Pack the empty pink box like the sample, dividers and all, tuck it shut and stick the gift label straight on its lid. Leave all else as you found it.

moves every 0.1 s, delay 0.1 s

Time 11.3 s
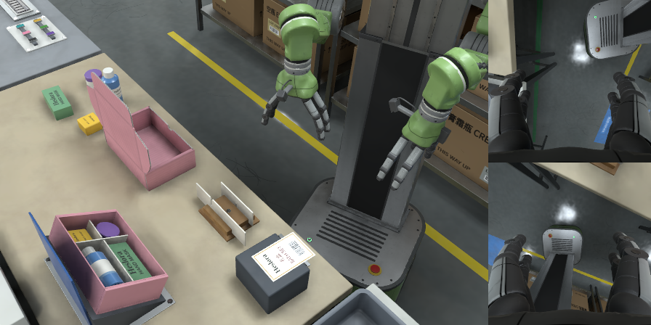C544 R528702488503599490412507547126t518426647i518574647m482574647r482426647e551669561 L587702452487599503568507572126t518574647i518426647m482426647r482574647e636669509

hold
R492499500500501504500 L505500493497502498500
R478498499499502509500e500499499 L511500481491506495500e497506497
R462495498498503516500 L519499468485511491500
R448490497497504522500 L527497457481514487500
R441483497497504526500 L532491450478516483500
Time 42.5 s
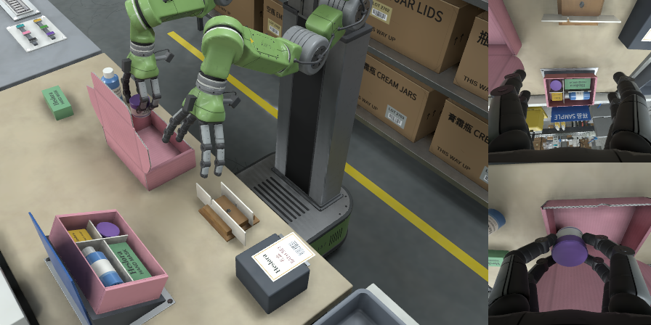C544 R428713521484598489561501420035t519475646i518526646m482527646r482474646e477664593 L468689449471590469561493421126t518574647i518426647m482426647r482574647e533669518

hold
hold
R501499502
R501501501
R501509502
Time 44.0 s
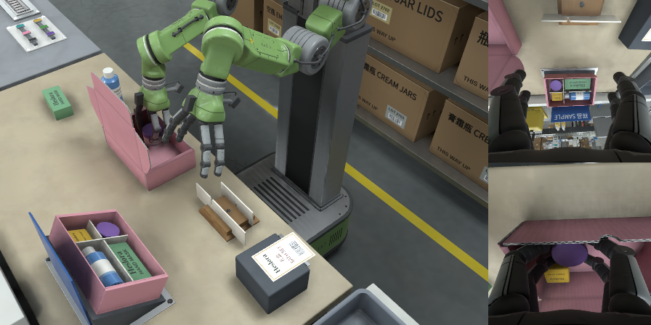C544 R432736520486598489561500420037t519474646i518527646m482528646r482473646e479672594 L468689449471590469561493421126t518574647i518426647m482426647r482574647e533669518

Rt500498500i500502500m500502500r500498500
Rt500498500i500502500m500502500r500498500
Rt500494500i500506500m500506500r500494500
Rt500494500r500495500
Rm500503500
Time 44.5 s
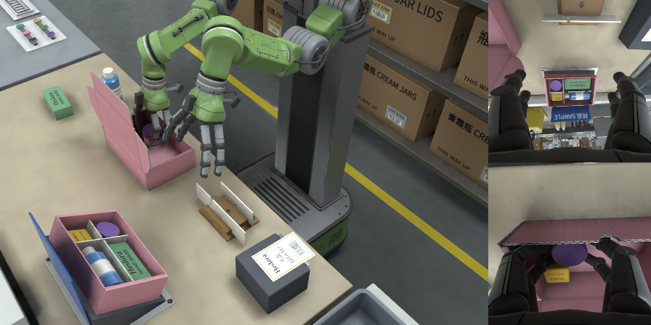C544 R432736520486598489561500420046t519469646i518531646m482532646r482468646e479672594 L468689449471590469561493421126t518574647i518426647m482426647r482574647e533669518

hold
hold
hold
R500499501504501502500
R500498502509501504500
R500497501512502505500
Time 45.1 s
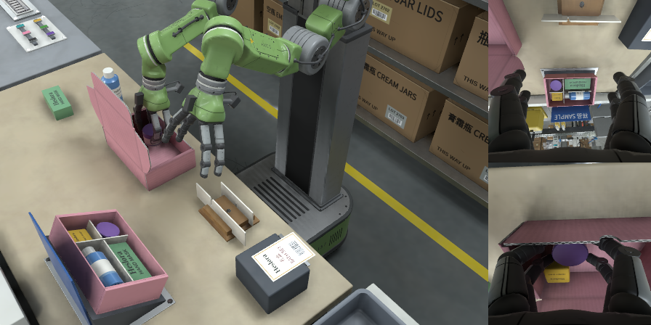C544 R432735520484599493560504420052t519466646i518534646m482534646r482466646e478671592 L468689449471590469561493421126t518574647i518426647m482426647r482574647e533669518

R500497501514503506500
R500496501516502507500
R500496501516502508500
R500496501516502508500
R500496501516502507500
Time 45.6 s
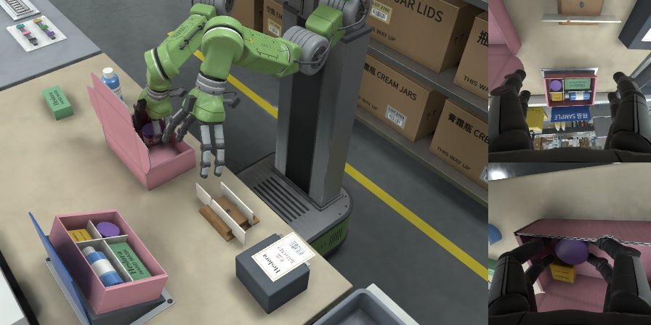C544 R431734521473594521554533423052t519466646i518534646m482534646r482466646e476667578 L468689448471590469561493421126t518574647i518426647m482426647r482574647e533669518

R500496501516501507500
R500497500516501507500
R500497500515501507500
R500496501513500506500
R497497505509500504500
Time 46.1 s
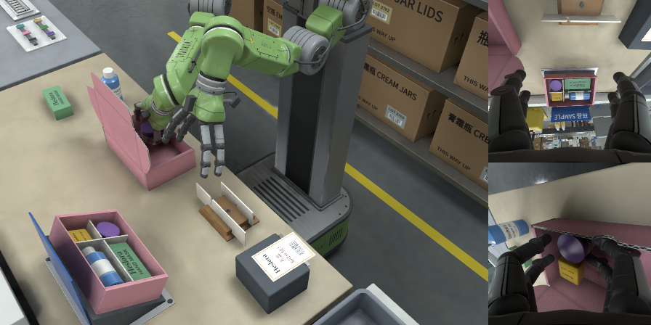C544 R431732521462579548546561436052t519466646i518534646m482534646r482466646e475661562 L468689448471590469561493421126t518574647i518426647m482426647r482574647e533669518

R494498509505500502500
R495499509502500501500
hold
R501500502500500500500
hold
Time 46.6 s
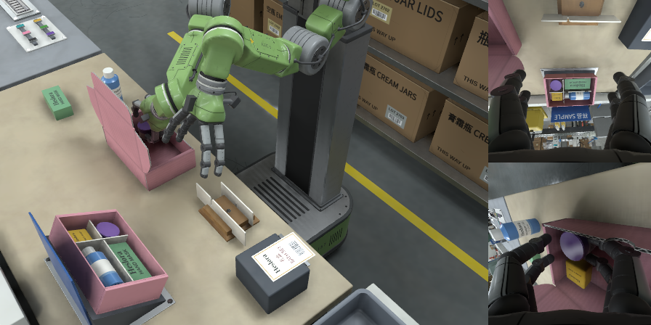C544 R429731524459574553545567440052t519466646i518534646m482534646r482466646e475661561 L468689449471590469561493421126t518574647i518426647m482426647r482574647e533669518

R501498500
R503488498e501499499
R505478495t500497500i500503500m500503500r500497500e502497499
R505475496t500491500i500509500m500509500r500491500e502496500
R502475498498501502500e502498503
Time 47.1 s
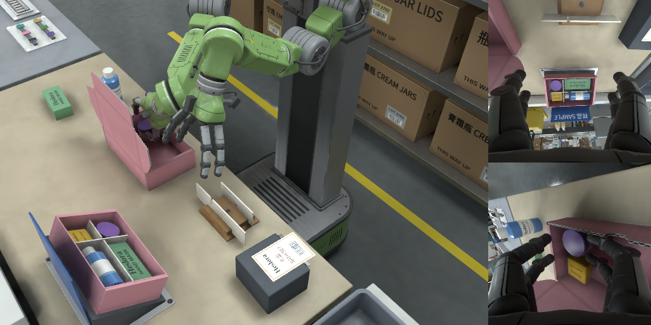C544 R431725522459575553545567440055t519464646i518535646m482535646r482465646e476660562 L468689448471590469561493421126t518574647i518426647m482426647r482574647e533669518

R497478507494504506500e503505515
R491481517489507509500e504505528 Le499500499
R486482526484510512500
R483481530482511514500
R483481531481512514500
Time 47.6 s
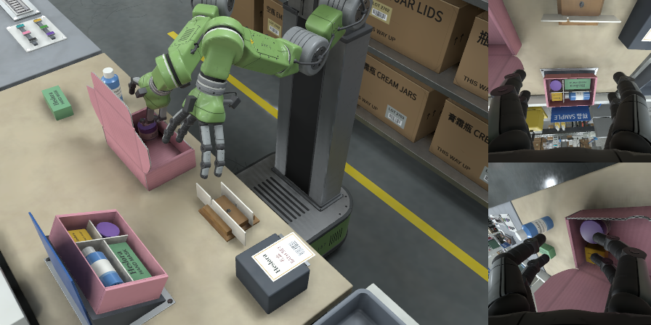C544 R427715527455577545531561427070t519457646i518543646m482543646r482457646e478662573 L468689448471590469561493421126t518574647i518426647m482426647r482574647e533669518

R483483530481512514500
R485491531482512514500
R487498533483512515500e512517541
R490504532484512518500
R493507531486511520500
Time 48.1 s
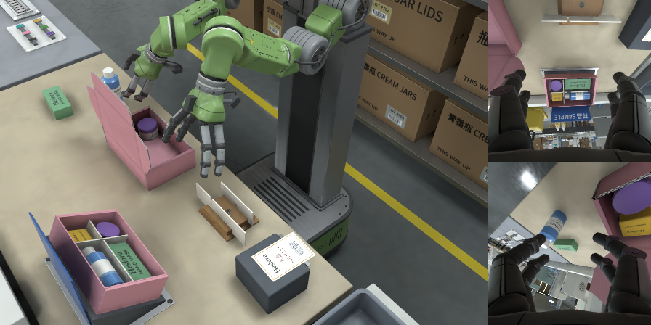C544 R417709545440576527496531405070t519457646i518543646m482543646r482457646e485671601 L468690449471590469561493421126t518574647i518426647m482426647r482574647e533670517

R495508530487510520500
R494509529487509519500
R490512524489507515500
R488514518492504511500
R492510510496502506500
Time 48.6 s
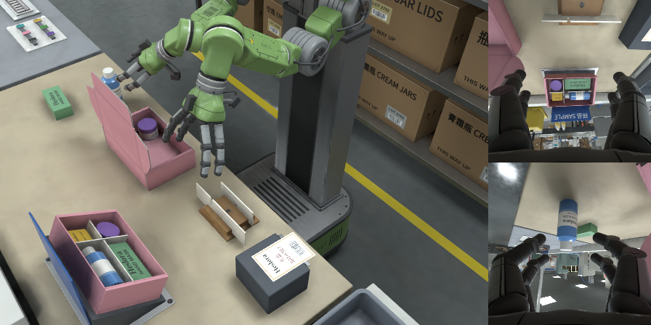C544 R413713558424560523475505403070t519457646i518543646m482543646r482457646e490676615 L468689449471590469561493421126t518574647i518426647m482426647r482574647e533670517

hold
hold
hold
R492508502
R483517504
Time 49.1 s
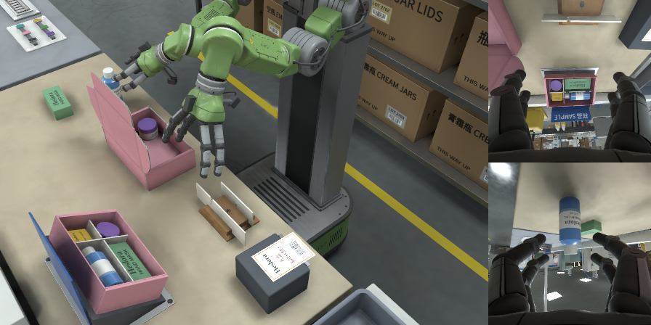C544 R410716560421557522473500404070t519457646i518543646m482543646r482457646e491677617 L468689449471590469561493421126t518574647i518426647m482426647r482574647e532670517

R479521506
R478523507
R480521507
R485516506500500500500
R492509504
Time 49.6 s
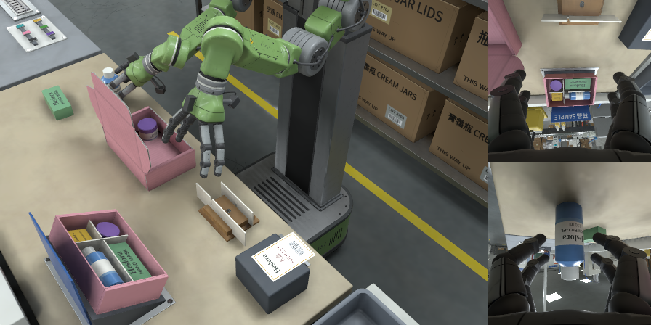C544 R399728563421557523473500404070t519457646i518543646m482543646r482457646e489681614 L468689449471590469561493421126t518574647i518426647m482426647r482574647e533670517

hold
hold
Rt500503500i500497500m500497500r500503500
Rt500505500i500495500m500495500r500505500
Rt500505500i500495500m500495500r500505500
Rt500505500i500495500m500495500r500505500
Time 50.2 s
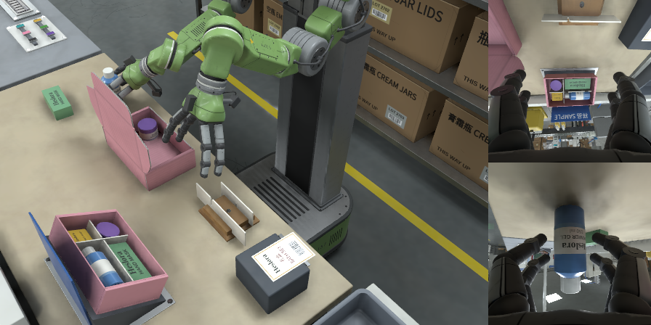C544 R398729564421557523473500404065t519460646i518541646m482541646r482459646e489681613 L468689449471590469561493421126t518574647i518426647m482426647r482574647e533670517

Rt500505500i500495500m500495500r500505500
Rt500505500i500495500m500495500r500505500
Rt500504500i500495500m500495500r500505500
Rt500504500i500495500m500495500r500505500
Rt500504500i500495500m500495500r500505500
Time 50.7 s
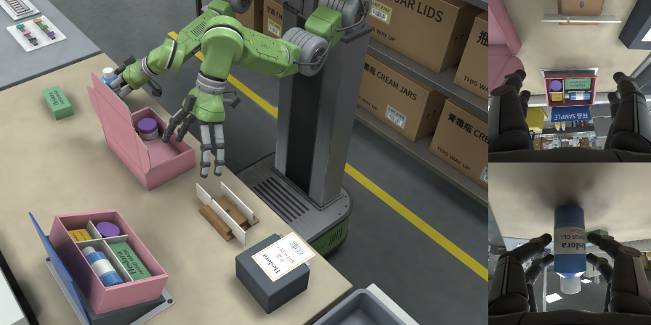C544 R398729564421557522473500404051t519467646i518534646m482534646r482466646e489681613 L468689449471590469561493421126t518574647i518426647m482426647r482574647e533670517

Rt500504500i500495500m500496500r500505500
Rt500504500i500496500m500496500r500505500
Rt500502500
Rt500508498i500487497m500487497r500513497
Rt500515496i500477493m500477493r500522493
Rt500517495i500475492m500475492r500525492
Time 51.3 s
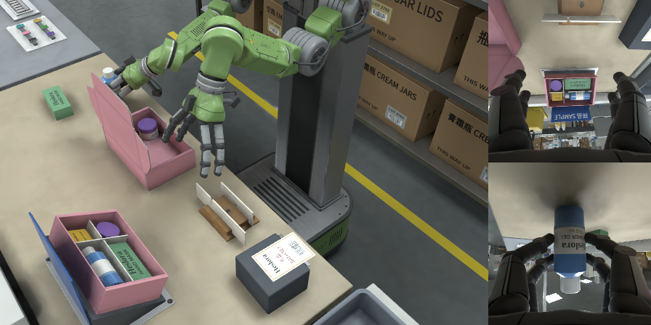C544 R398729564421557522473500404041t519472646i518529646m482528646r482472646e489681613 L468689449471590469561493421126t518574647i518426647m482426647r482574647e533670517

Rr500524492
hold
hold
R501489500
R501479498499500499500
R506475489494500494500
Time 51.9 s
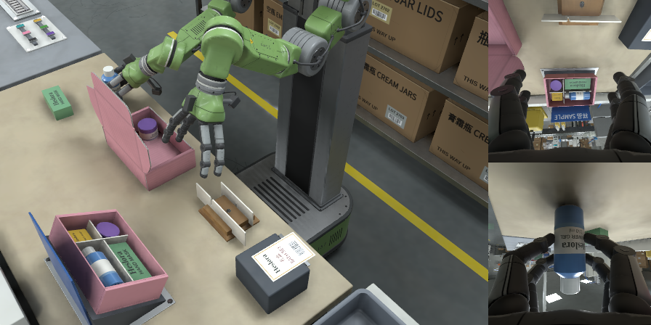C544 R398726564421558522473500404039t519473646i518527646m482527646r482473646e489680614 L468689449471590469561493421126t518574647i518426647m482426647r482574647e533670517

R512475479488501489500
R515475471485502485500
R517473467483502481500
R518474466483503479500
R518476466483504479500e485487480
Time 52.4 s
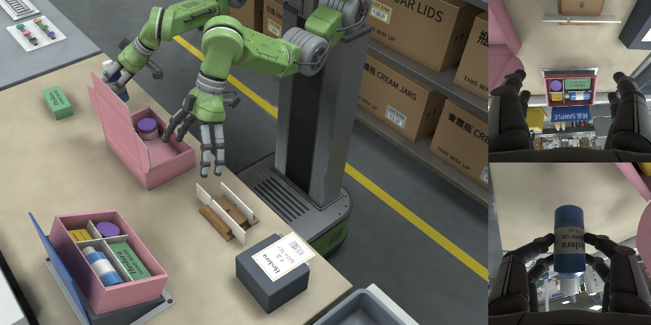C544 R406713548443582506467483407039t519473646i518527646m482527646r482473646e485672608 L468689449471590469561493421126t518574647i518426647m482426647r482574647e533670517

R518479467483505479500e484491481 Le501497501
R519484469483505479500e485493483
R521490469483506479500e486494486
R522497469483506479500e488497489
R522502469484507479500e489498490
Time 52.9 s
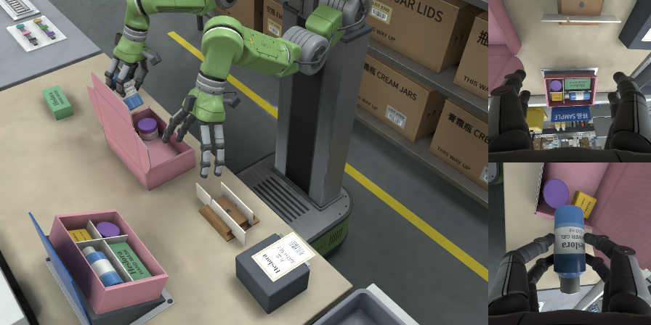C544 R417707532473595484451472417039t519473646i518527646m482527646r482473646e479669601 L468689449471590469561493421126t518574647i518426647m482426647r482574647e533669518

R524506468485507478500e490498491
R524507466485507478500
R524509465486507478500
R525511465487507477500
R524513466488507477500
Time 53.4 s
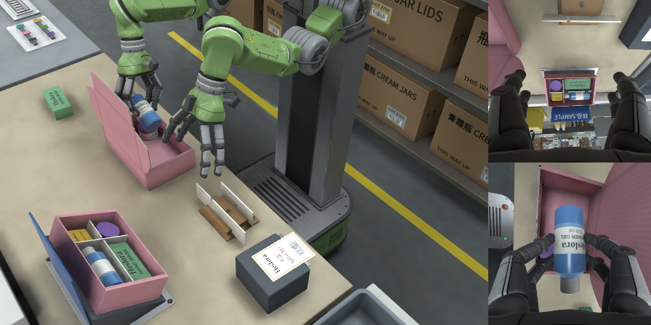C544 R430711513507592461431476432039t519473646i518527646m482527646r482473646e475668596 L468689449471590469561493421126t518574647i518426647m482426647r482574647e533669518

R519514470490506480500
R513514477493504485500
R507508487496502492500
hold
hold
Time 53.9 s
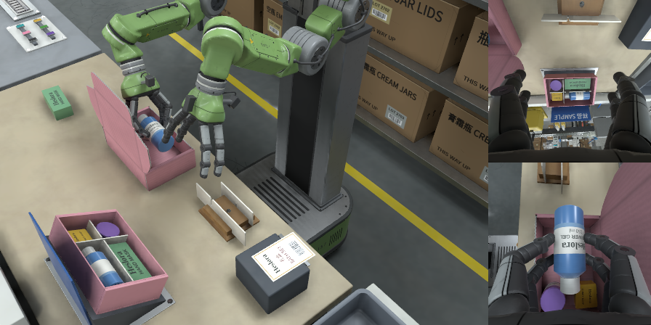C544 R438717500527582449421488440039t519473646i518527646m482527646r482473646e471670591 L468690448471590469561493421126t518574647i518426647m482426647r482574647e533669518

hold
hold
R500500501
R499505500
R497514499
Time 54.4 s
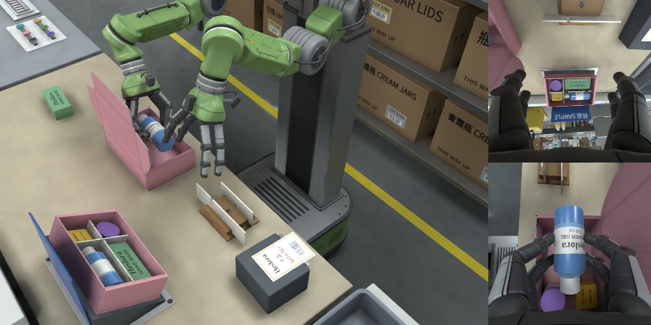C544 R438717500527581449421488440039t519473646i518527646m482527646r482473646e471670591 L468689449471590469561493421126t518574647i518426647m482426647r482574647e533669518

R496522498
R495525498499500500500
R496526499
R498525500
R500522501
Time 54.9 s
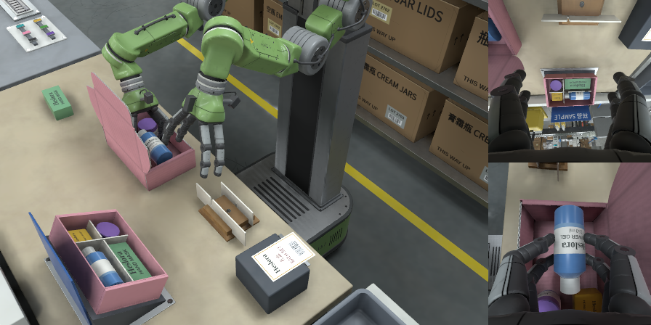C544 R435730498527581448421488440039t519473646i518527646m482527646r482473646e469673590 L468689449471590469561493421126t518574647i518426647m482426647r482574647e533669518

R501517501
R500510501t500508498i500488497m500488497r500512497
R500504501t500501500i500499500m500499500r500501500
Rt500499500i500501500m500501500r500499500
Rt500499500i500501500m500501500r500499500
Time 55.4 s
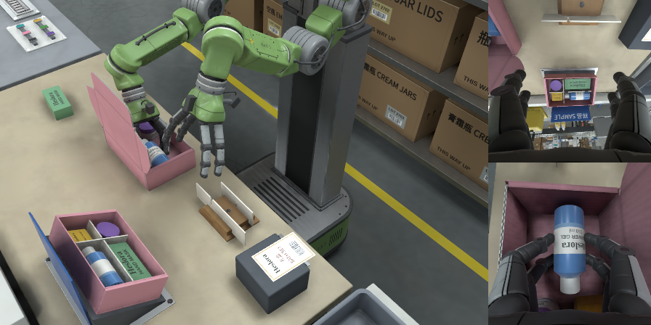C544 R435737498527581448421488440042t519471646i518529646m482529646r482471647e468676589 L468689449471590469561493421126t518574647i518426647m482426647r482574647e533669518

Rt500498500i500501500m500501500r500499500
Rt500498500i500502500m500502500r500498500
Rt500493500i500507500m500507500r500493500
R501499501t500494500i500506500r500493500
Rr500495500
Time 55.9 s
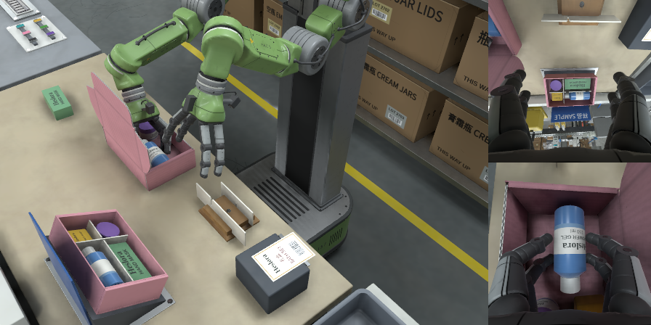C544 R435737498527581448421488440052t519466646i518533647m482533646r482466647e468676589 L468689449471590469561493421126t518574647i518426647m482426647r482574647e533669518

Rm500502500r500499500
hold
Rt499500500
hold
hold
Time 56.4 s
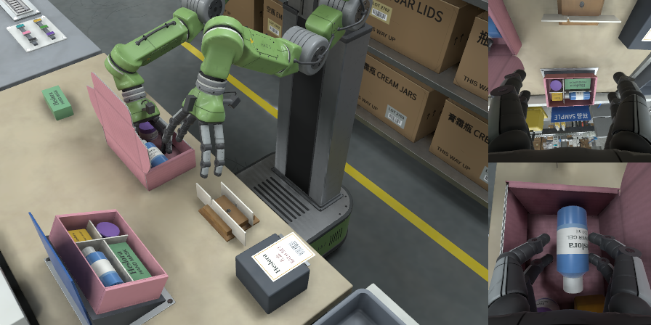C544 R435737498527581448421488440057t518463646i518536646m482536646r482464647e468676589 L468689449471590469561493421126t518574647i518426647m482426647r482574647e533669518

hold
hold
hold
R500498501499503503500
R499496501499506507500
R498495501498508510500
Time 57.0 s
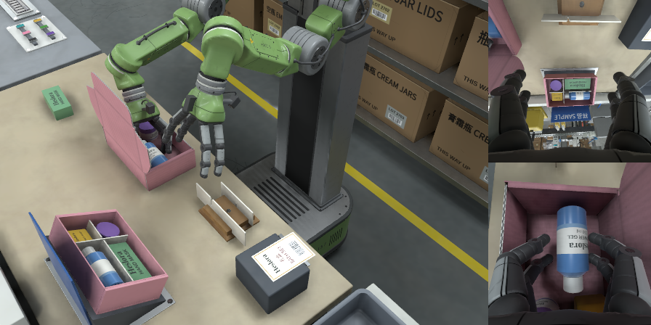C544 R435737498525581447420486441057t518463646i518536646m482536646r482464647e469676590 L468689449471590469561493421126t518574647i518426647m482426647r482574647e533669518

R498494500497510512500
R498494501497510514500
R498494500497510515500
R499495500497510515500
R499495500497509515500
